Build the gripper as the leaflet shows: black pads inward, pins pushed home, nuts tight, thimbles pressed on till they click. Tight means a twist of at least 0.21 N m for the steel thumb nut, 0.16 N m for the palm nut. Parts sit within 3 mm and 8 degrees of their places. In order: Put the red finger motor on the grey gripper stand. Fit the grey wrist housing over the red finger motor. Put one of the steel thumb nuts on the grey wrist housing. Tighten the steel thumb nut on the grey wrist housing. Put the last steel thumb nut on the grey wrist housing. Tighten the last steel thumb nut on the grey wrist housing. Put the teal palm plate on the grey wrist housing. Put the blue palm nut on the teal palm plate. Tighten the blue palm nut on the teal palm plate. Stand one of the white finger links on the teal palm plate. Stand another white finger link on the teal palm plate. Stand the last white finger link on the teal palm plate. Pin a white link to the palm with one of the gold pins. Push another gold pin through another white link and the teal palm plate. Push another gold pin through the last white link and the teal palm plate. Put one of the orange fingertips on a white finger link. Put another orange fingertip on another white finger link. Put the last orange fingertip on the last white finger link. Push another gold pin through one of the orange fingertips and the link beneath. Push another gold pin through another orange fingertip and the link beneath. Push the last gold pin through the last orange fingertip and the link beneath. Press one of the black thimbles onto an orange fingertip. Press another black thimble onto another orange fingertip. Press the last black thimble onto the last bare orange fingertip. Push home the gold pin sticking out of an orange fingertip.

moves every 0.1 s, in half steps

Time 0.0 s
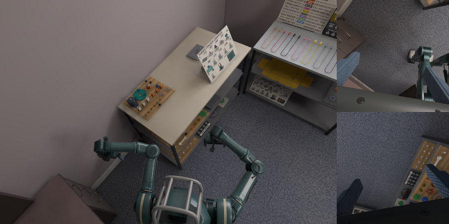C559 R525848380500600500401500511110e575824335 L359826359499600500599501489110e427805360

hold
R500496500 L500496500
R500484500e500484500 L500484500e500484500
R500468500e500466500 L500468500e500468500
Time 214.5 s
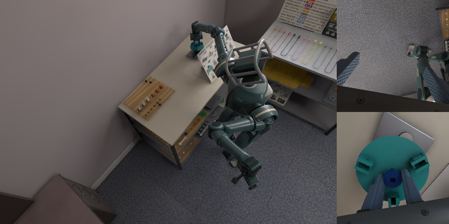C559 R512867641501600500600499498029e549789581 L554800315500600499465501594110e522779376

R499500503502538499500
R501500502500538500500
R501500502500542500500
R501502502500568500500
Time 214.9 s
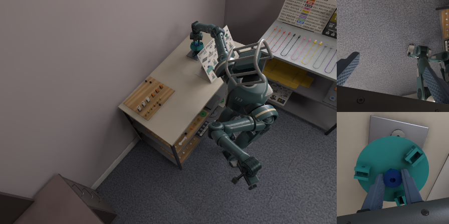C559 R512867641500600500596500473029e548788581 L554800315500600499465501594110e522779376

R501502502500590500500
R501502502499580498500
R501502502499554498500
R503502501502540499500
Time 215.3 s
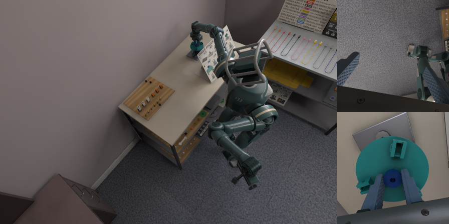C559 R512867642500600500566500425029e546787580 L554800315500600499465501594110e522779376

R503502501502538499500
R503502501499538498500
R503502501499542498500
R503502501499568498500e499500498
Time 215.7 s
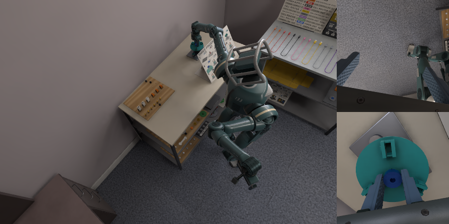C559 R512867642500600501541501409029e545786580 L554800315501600499465501594110e522779376

R503502501499580498514
R503502501500516500504
R500500500500436500500
R500498500500396500500
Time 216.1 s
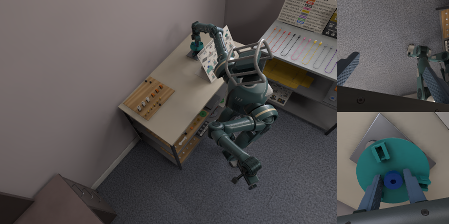C559 R512867642500600501532501405033e546786580 L554800316500600499465501594110e522779376

R500500500500388500500
R500500500500388500500
R500500500500386500500e514512502
R498498501501386502500
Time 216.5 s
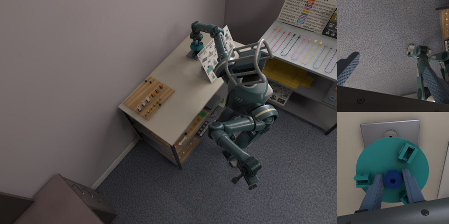C559 R512867642501600501591500459033e548788581 L554800316500600499465501594110e522779376

R500500500501386502500
R500500500500388500500
R500500500500388500500
R498500501500386500500
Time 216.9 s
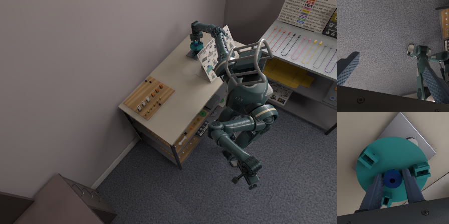C559 R512867642500600501592499540033e549790581 L554800316500600499465501594110e522779376

R500500500500386500500
R500500500500386500500e512514501
R500498500501388502500
R500498500501388502500
